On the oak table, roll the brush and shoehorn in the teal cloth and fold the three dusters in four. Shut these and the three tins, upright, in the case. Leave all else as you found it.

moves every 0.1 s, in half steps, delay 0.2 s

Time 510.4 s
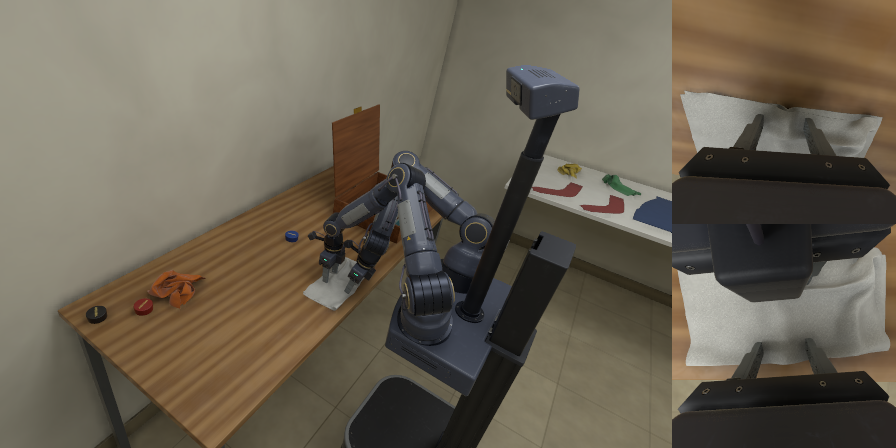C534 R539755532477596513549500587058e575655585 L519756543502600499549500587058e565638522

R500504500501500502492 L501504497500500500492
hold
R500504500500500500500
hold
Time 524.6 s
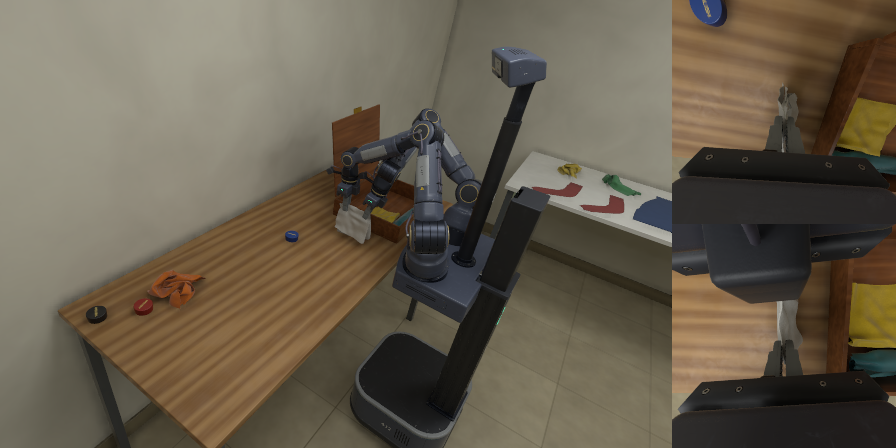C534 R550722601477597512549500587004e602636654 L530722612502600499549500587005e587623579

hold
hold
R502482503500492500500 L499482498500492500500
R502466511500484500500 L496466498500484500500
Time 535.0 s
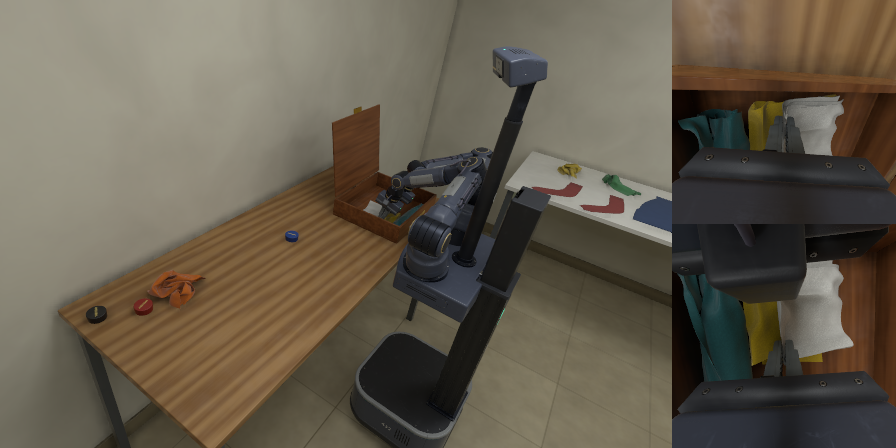C534 R585747658465593493420474554004e680679681 L572747639479597516420474554006e637654585

R506496494 L506496494
R504496495 L504496495
R502496496 L502496496
R501494495 L502494496
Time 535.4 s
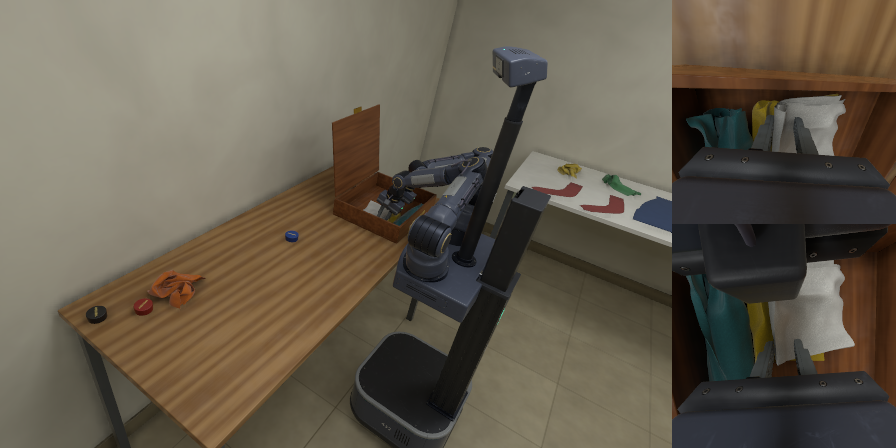C534 R586746658465593493420474554028e681679681 L573747639479597516420474554028e638653584

R505484493e502496496 L505484493
R509472492e508488493 L507474492
R509468492499500498500e509484495 L509468492499500498500
R509466492 L509464492
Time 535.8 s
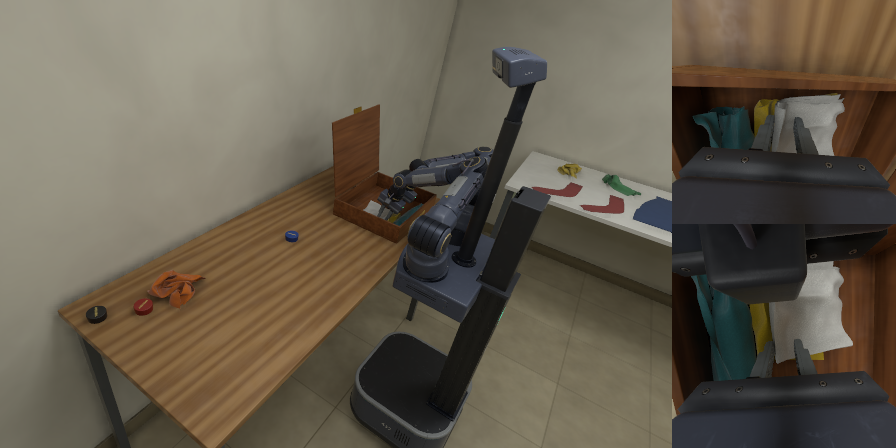C534 R587744657465593493420474554028e682678680 L574745638479597516420474554028e639652583

R508466491499500498500 L509466492
R509468492499500498504 L507468492499500498504e497476488
R501464495498500497500 L497464490498500497500e484468493
R492460498496500493506 L486462487496500493507
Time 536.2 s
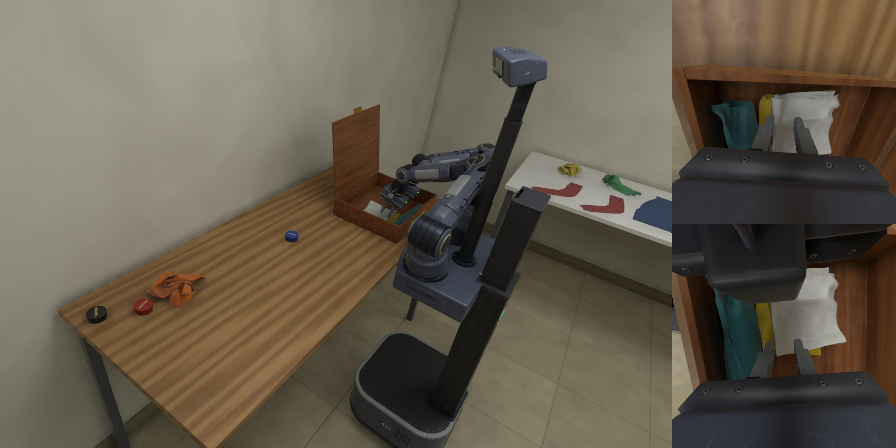C534 R589737656466594492420476554028e684673679 L576738637480597516420475554028e640649580

R488460500495500491500 L482460485495500491500
R489458502495500491508 L480460486495500491509
R492460498495500491500 L483460487495500491500
R492460498496500493503e481488504 L482460485496500493503
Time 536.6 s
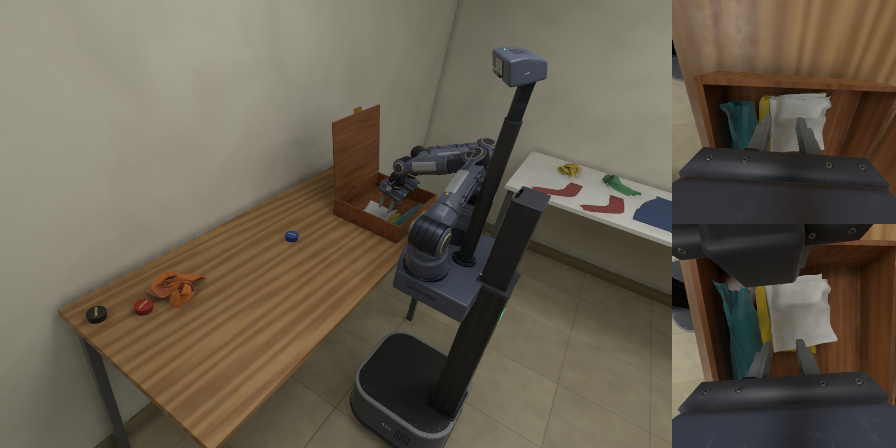C534 R587728656471595489419482555037e680666680 L573728634486598512419482555037e635640579

R490458499494500494500e483488503 L482458485494500494500
R490460499494500494500e480486502 L483460487494500494500
R495476499497500495500 L490476490497500495500
hold
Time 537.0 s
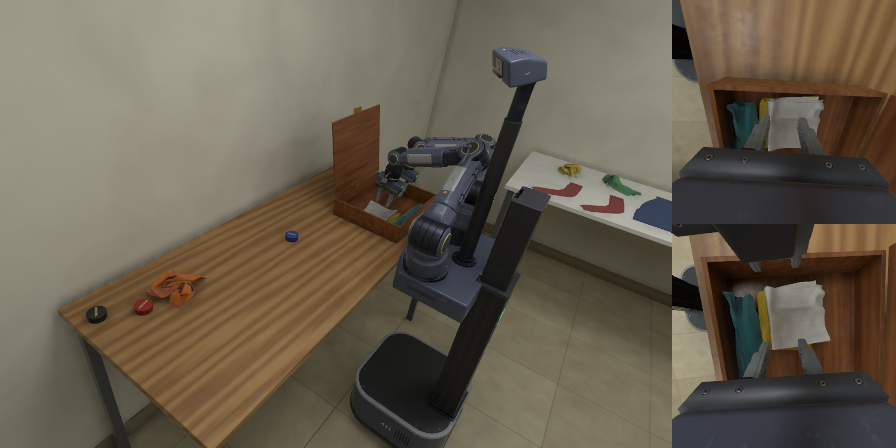C534 R585720656476596485418488556040e677664680 L569721632490599509418487556040e631636578

hold
hold
R501498497
hold
hold
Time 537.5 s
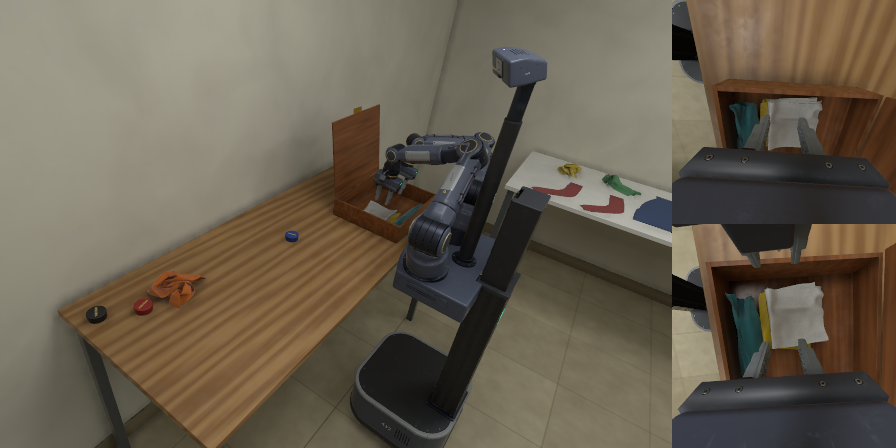C534 R585719656477596484418490556040e675662680 L568719632492599508418489556040e629635578

L502500499
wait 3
B500501500
B501506500
B501513500
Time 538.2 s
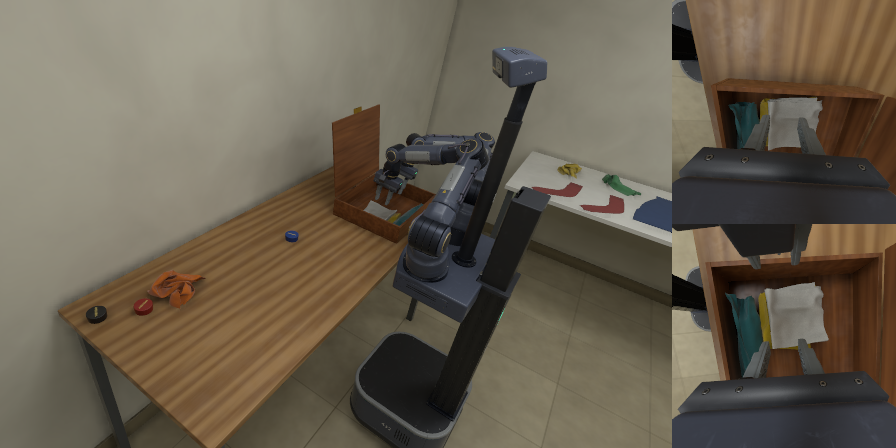C534 R585719657477596484418490556040e675662680 L568719632492599508418489556040e629635579

L497498495 B502520500
B503527500
B504533500
B504540500
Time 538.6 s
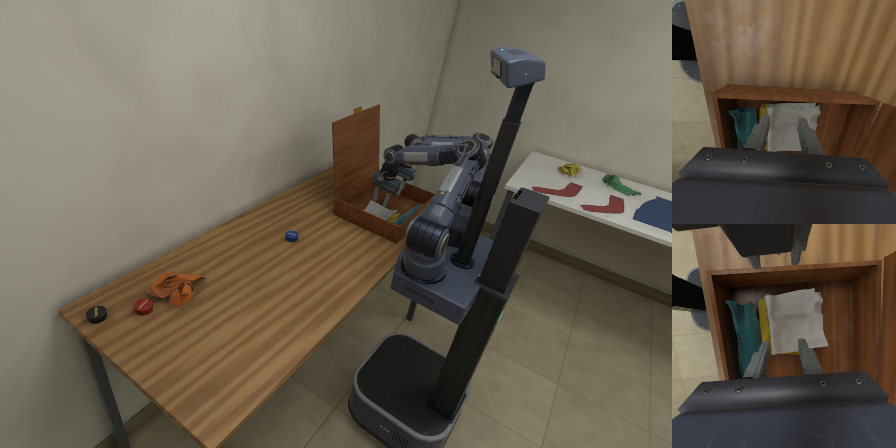C534 R582719653477596484418489556040e671662677 L565719628492599508418489556040e626635575

B505546500
B505551500
B506556501
B507561501
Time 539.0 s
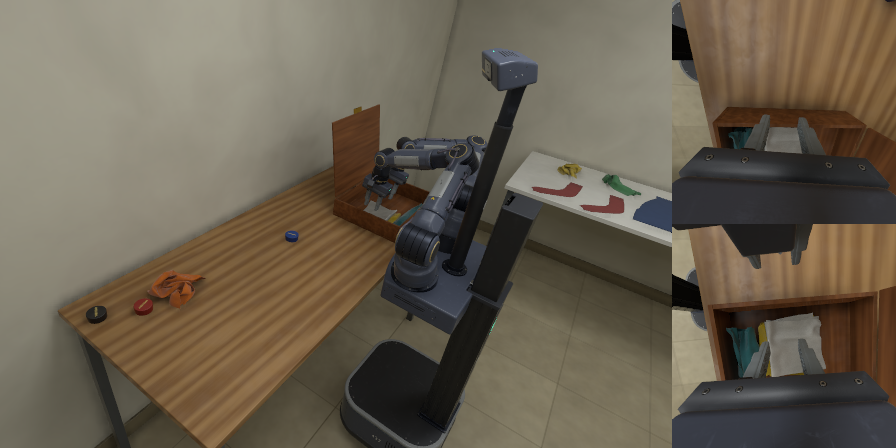C534 R569718638477596484418489556040e657662660 L553719614492599508418489556040e611635558

B507563500
B507567500
B507570501
B508572501
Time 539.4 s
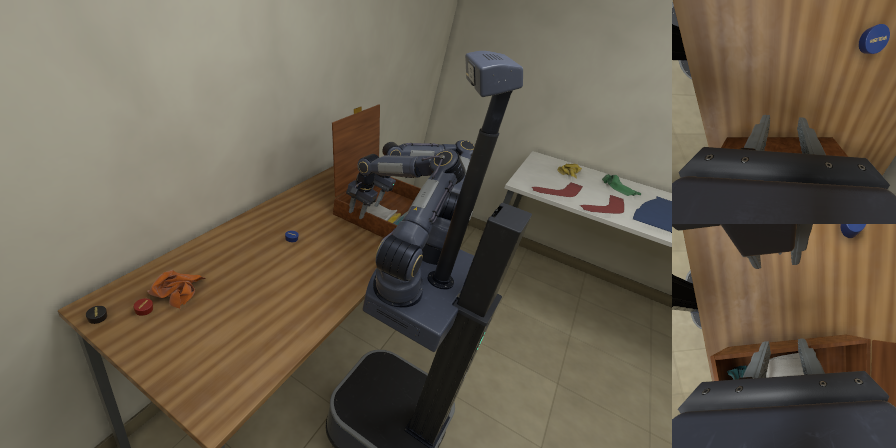C534 R552719619477596484418490556040e639662640 L535719594492599508418489556040e593635538

B508574500
B508575500
B507573501
B507572501
